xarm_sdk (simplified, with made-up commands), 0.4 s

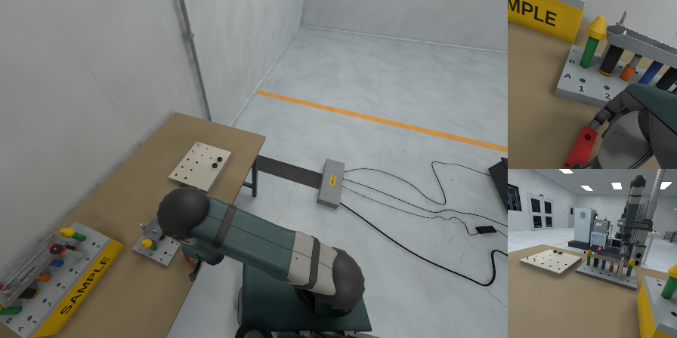R 170 450 15, -25 22 -94, 66 75 0, 36, tips 16 8 124, 15 76 125, 7 44 74. Base. Head 0 54. Camera 13 173 898, 59 0 -81, 0 -100 0
arm.set_servo_cartesian([169.8, 450.1, 14.7, 180.0, -19.2, 139.0])
arm.set_gripper_position(321)
arm.move_thumb(15.7, 8.4, 124.4)
arm.move_index(15.0, 75.8, 125.4)
arm.move_middle(6.6, 43.7, 74.0)
base.move(0.0, 0.0, 0.0)
head.move(0.0, 53.9)

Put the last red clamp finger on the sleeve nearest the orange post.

arm.set_servo_cartesian([170.8, 450.7, 21.6, 179.9, -19.1, 139.0])
arm.set_gripper_position(167)
arm.move_thumb(16.3, 21.0, 123.4)
arm.move_index(16.1, 66.8, 123.6)
arm.move_middle(6.6, 43.7, 71.1)
base.move(0.1, 0.0, 0.0)
